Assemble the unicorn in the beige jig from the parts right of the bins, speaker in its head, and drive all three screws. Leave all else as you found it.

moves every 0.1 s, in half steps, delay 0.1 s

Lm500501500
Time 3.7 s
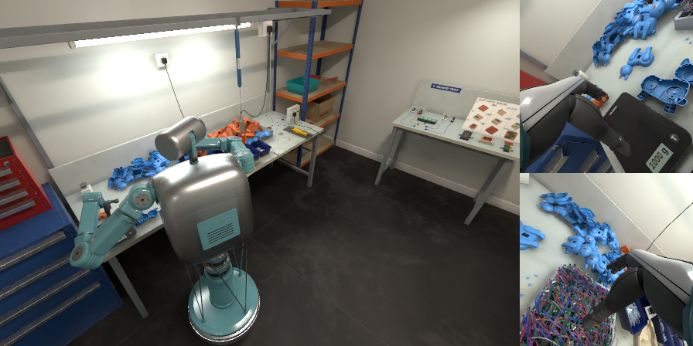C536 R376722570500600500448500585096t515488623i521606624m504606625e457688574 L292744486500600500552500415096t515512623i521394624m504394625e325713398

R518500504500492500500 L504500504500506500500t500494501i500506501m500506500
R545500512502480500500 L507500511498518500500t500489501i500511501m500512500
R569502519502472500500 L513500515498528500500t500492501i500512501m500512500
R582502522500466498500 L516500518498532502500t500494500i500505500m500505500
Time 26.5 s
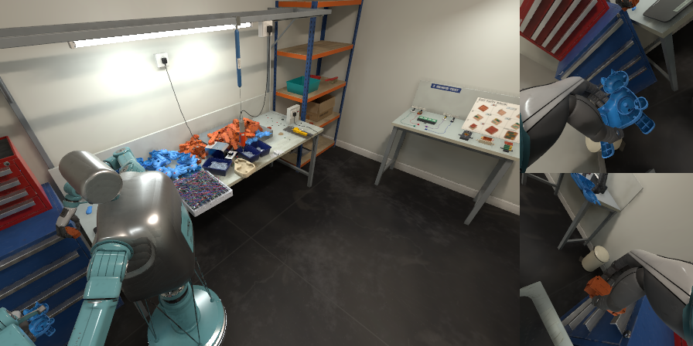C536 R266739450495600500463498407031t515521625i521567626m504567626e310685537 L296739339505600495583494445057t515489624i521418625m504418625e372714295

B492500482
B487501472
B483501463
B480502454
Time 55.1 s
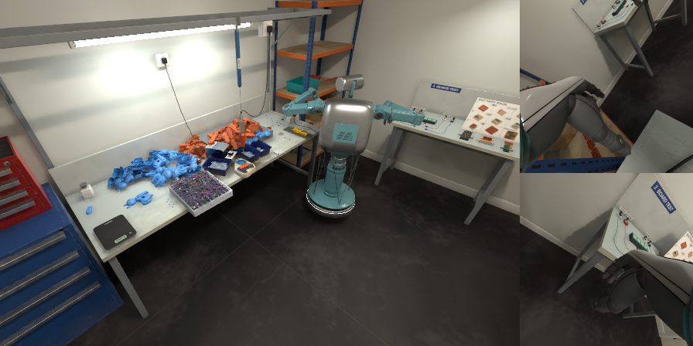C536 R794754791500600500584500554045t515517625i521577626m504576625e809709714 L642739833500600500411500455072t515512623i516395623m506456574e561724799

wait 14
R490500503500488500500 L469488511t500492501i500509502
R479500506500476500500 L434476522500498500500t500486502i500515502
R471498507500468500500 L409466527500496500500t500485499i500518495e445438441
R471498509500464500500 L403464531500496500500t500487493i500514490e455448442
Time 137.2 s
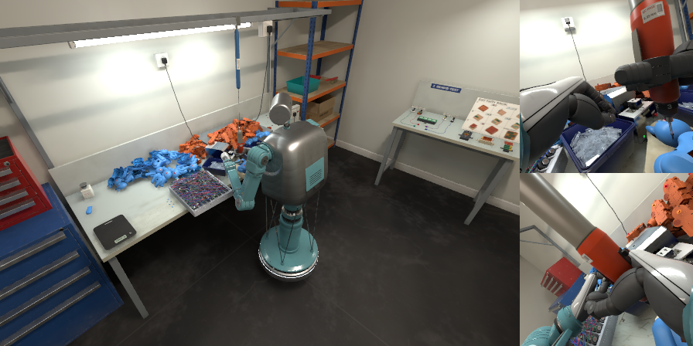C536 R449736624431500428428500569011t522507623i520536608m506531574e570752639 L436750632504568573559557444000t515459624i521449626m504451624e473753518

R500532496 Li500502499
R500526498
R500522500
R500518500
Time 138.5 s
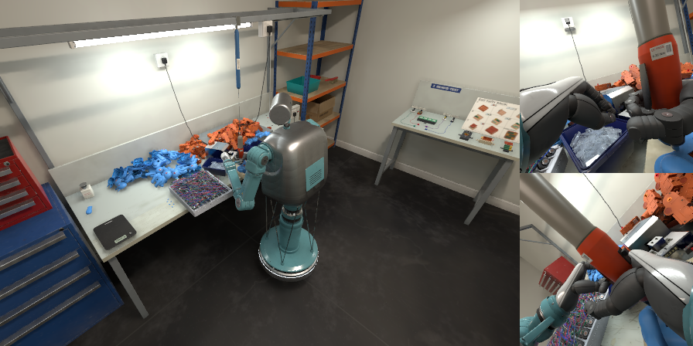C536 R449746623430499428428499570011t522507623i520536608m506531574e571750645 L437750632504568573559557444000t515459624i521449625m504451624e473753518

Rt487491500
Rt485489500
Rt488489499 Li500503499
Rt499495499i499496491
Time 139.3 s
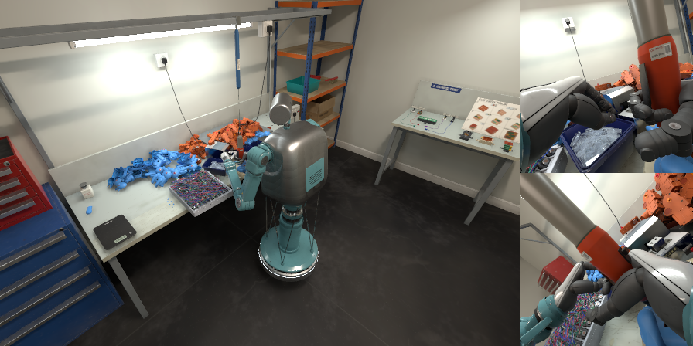C536 R449747624430501428428499570013t516502624i519530595m507531574e571750644 L437750632504568573559557444000t515459624i521449625m504451624e473753518

Rt506504500i500500492
Rt503501500i500501492
Rt501499500i500501492
Ri500501491
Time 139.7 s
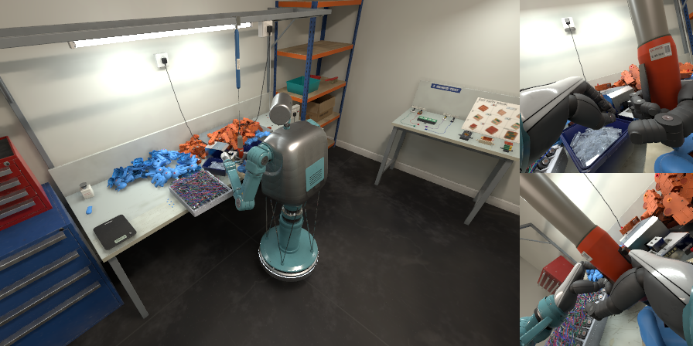C536 R449747624430501428428499570010t521505624i519530587m507531574e571750644 L437750632504568573559557444000t515459624i521449625m504451624e473753518

Rt501500499i500500490
hold
hold
Rt503500500i501503493
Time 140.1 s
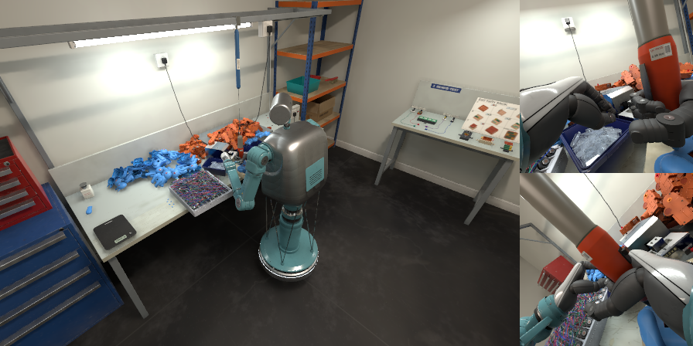C536 R449747624430501428428499570011t521505623i519530581m507531574e571750645 L437750632504568573559557444000t515459624i521449625m504451624e473753518

Rt506499499
Rt508499499i501503493
Rt503500500i500503493
Rt498500500i500504493
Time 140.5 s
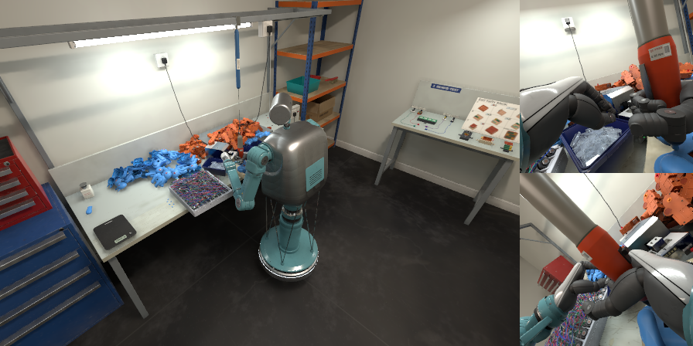C536 R449747624430501428428499570012t528504622i520532578m507531574e571750645 L437750632504568573559557444000t515459624i521449625m504451624e473753518

Rt495501501
Ri500504493
hold
hold
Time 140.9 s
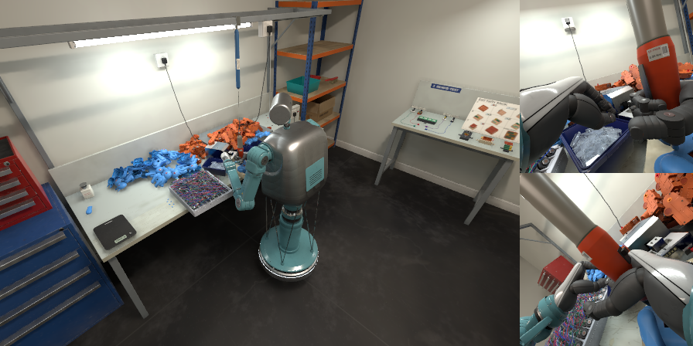C536 R449747624430501428428499570012t524505623i519533577m507532574e571749645 L437750632504568573559557444000t515459624i521449625m504451624e473753518

hold
hold
Rt501500500i501503493
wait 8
Ri500499509
Ri501500510
Ri501501511
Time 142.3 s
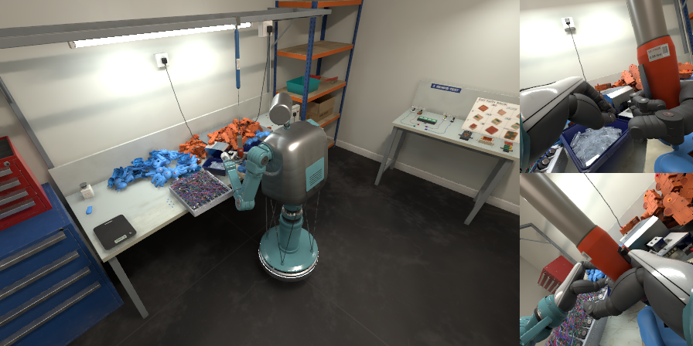C536 R449747624430500428428499570012t524505623i520532585m507531574e571749645 L437750632504568573559557444000t515459624i521449625m504451624e473753518

Ri501503511
Ri500502509
Ri499500507
Ri499499506
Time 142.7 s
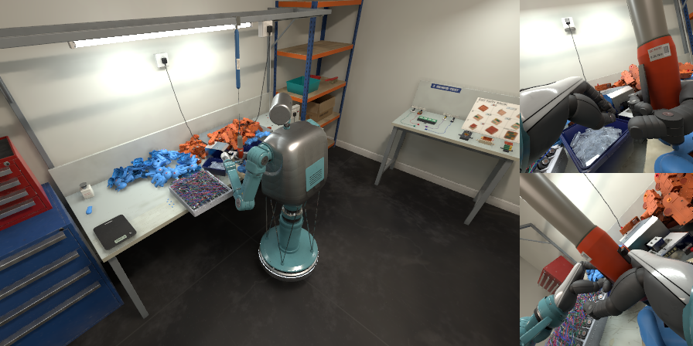C536 R449747624430500428428499570013t524505623i520534597m507531574e571750645 L437750632504568573559557444000t515459624i521449625m504451624e473753518

Ri499499506
Ri500500507
hold
hold
R500482496
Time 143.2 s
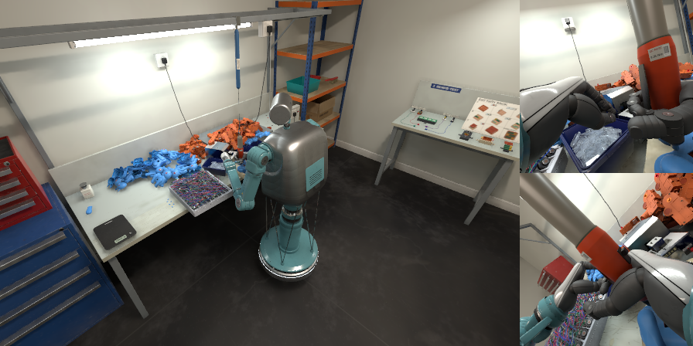C536 R449747624430501428428499570012t524505623i520534605m507531574e571750644 L437750632504568573559557444000t515459624i521449625m504451624e473753518

R503456494
R502444496t501500500
R502458500
R500478500t502500500
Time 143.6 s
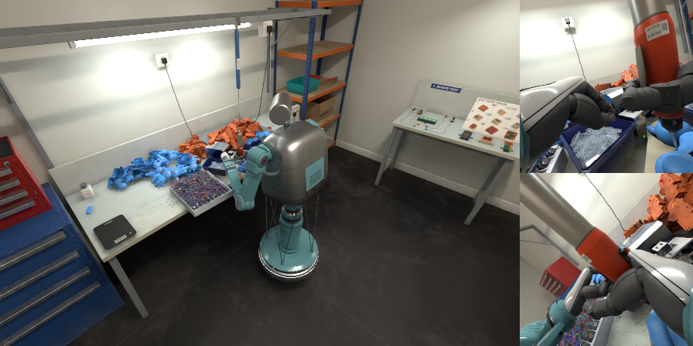C536 R449739623430500428428500570012t525505623i520534605m506531574e571752638 L437750632504568573559557444000t515459624i521449625m504451624e473753518

hold
R500498500t501500500
Rt499500500
hold
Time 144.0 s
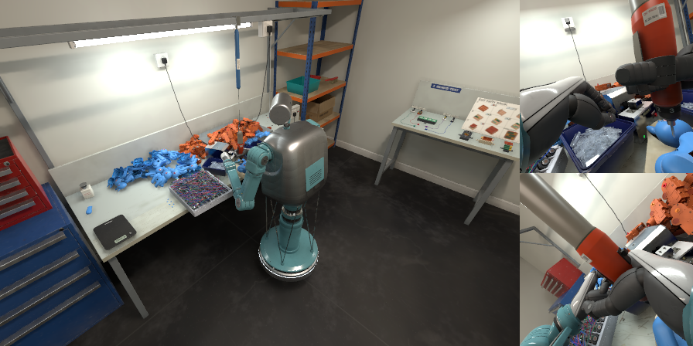C536 R449737623430499428428500570012t526505623i520534605m506531574e571752637 L436750632504568573559557444000t515459624i521449625m504451624e473753518

hold
hold
R483494527
R467490555502498500500
R457488576
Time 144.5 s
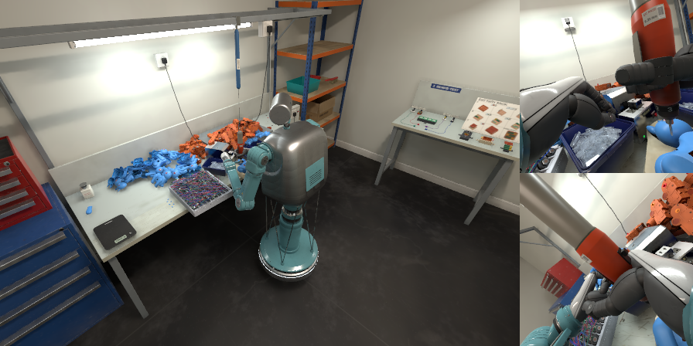C536 R447736627431499428428500569013t525504623i520534605m506531574e568749644 L437750632504568573559557444000t515459624i521449625m504451624e473753518

R456490580 Lt500498499
R471492555 Le475490488
Le450480477
R500502502502500498500 Li500502499e440474474
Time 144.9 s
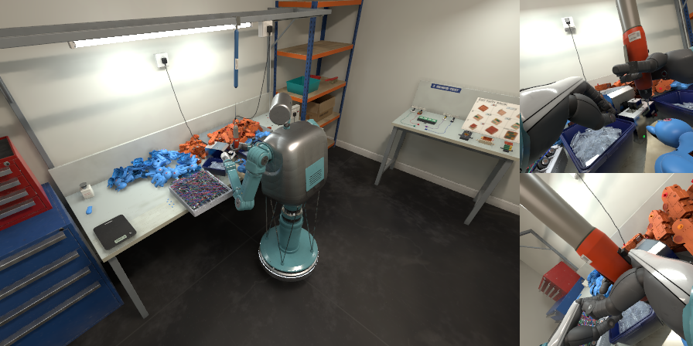C536 R440734640431499428428499569013t525505623i520534605m506531574e562739659 L436750632504568573559557444000t515460624i521449625m504451624e471752517

Le442472478
Le444468481
Le445468485
Le447466487
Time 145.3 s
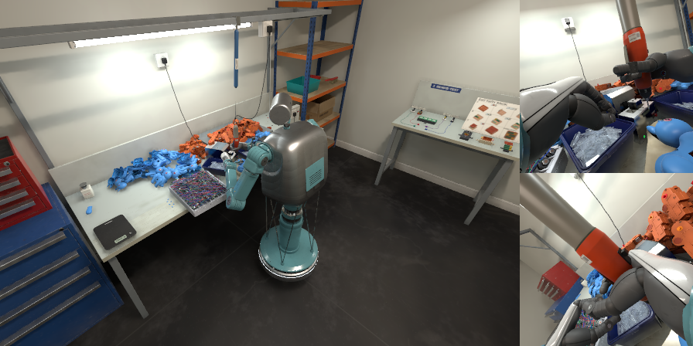C536 R440734640431500428428499569013t525505623i520534605m506531574e562739659 L437750632504568573559558444000t515460624i521449625m504451624e456745512

R496502504 L504502498500498498500t501497499e465476493
R486502525e486482517 L516502496500492498500e502500498
R478502542e476498494 L529504495498488498500i499503499e534522503
R476500546e470512473 L533504493498484496500t501497500
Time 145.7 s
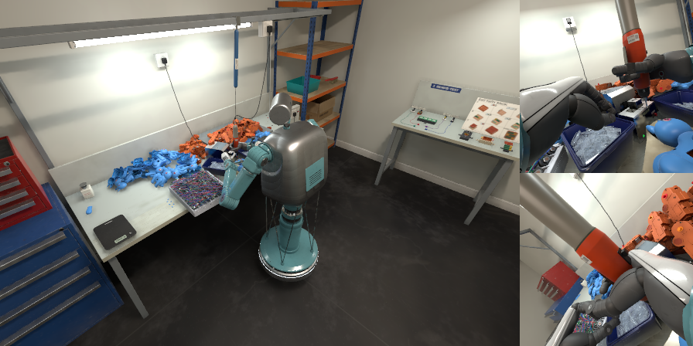C536 R439734642431500428428499569013t525504623i520534605m506531574e561738661 L438751631502568573561557445000t515459623i521449625m504451624e453743511

R478502538e472510475 L545504490498478496500
R483502531 L559506488499470494500i500503499
R492502517 L568506486497466494500
L568508484497466494500
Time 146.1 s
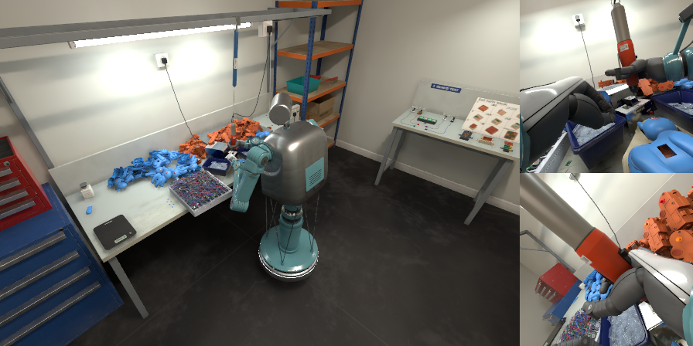C536 R434734651431500427427499569013t525504623i520534605m506531574e555740656 L449752629491569572573554457000t515459624i521449625m504451624e476754514

R498500500 L555514487499472494500e595516515
L539524492498480496500e550504505
L520530496498488498500e508500497
L508532499500496500500i500503499e493500493
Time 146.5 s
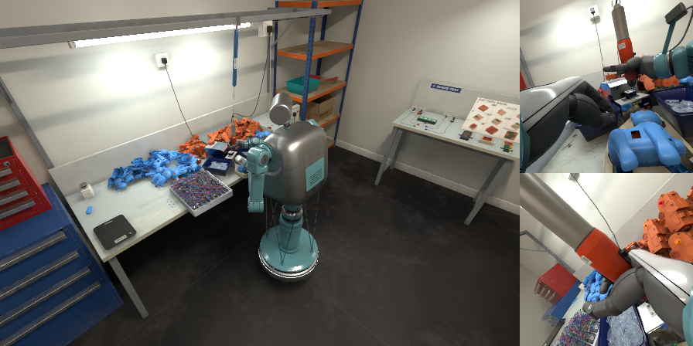C536 R434734651431500428428499569013t525504623i520534605m506531574e555739656 L459756626481571568582550471000t515459624i521449625m504451624e489755516

L500526500
L500518500
L500512500t501492497i499507497m500503499
Lt503473486i497521490m501509495
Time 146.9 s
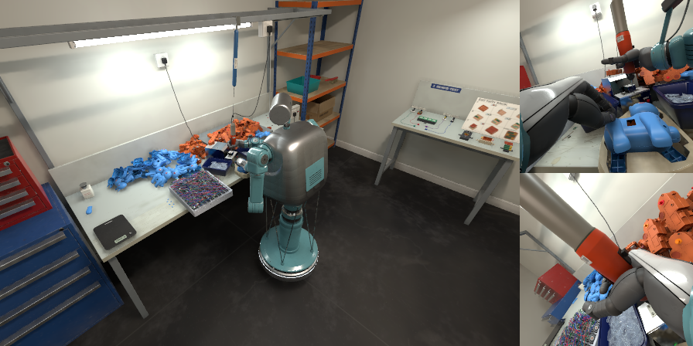C536 R434734651431500428428499569013t525504623i520534605m506531574e555740656 L460759626480570568582551472000t515457624i522448626m504450625e489755515

Lt504470483i496526487m501513494
Lt504474487i497523489m501511495
Lt504481491i497519492m500509497
Lt503485494i497515494m499507497
